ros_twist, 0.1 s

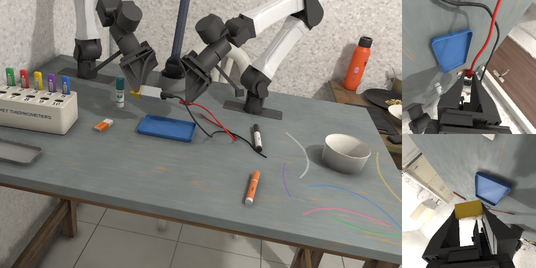R 323 -17 108, 42 68 -60, -76 -11 -64, 50. L 290 126 98, 59 -48 -64, 75 5 65, 17. Camera 1226 308 550, -86 -13 -50, -21 97 12

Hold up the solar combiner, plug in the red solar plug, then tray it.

right_twist: {linear: {x: 0.000, y: 0.000, z: 0.000}, angular: {x: 0.00, y: 0.00, z: 0.00}}
right_gripper: {position: 0.040}
left_twist: {linear: {x: -0.002, y: -0.019, z: -0.012}, angular: {x: 0.01, y: 0.02, z: 0.02}}
left_gripper: {position: 0.007}
